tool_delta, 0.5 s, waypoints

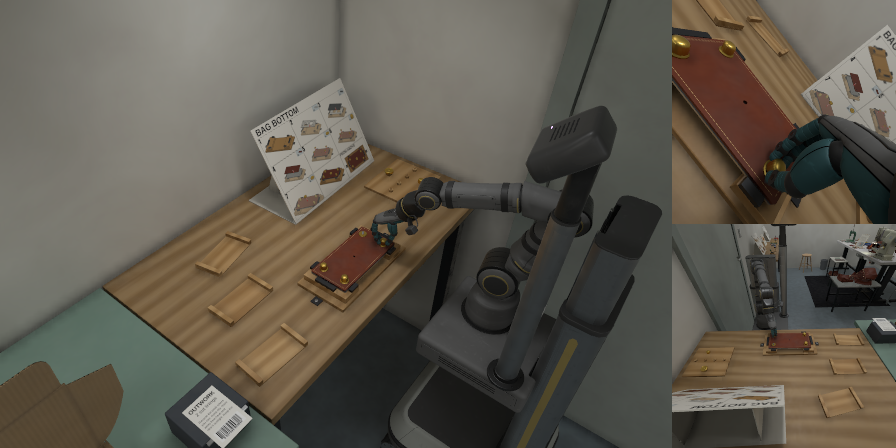R 138 950 1045, 1 100 -1, -87 1 49, 10, tips 13 28 104, 20 49 106, 5 51 105. Base. Camera 1006, 1 65 76, 100 -1 0

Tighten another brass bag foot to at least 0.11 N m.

R500500500499500643490t502513496i498492497m500494497 B500500500
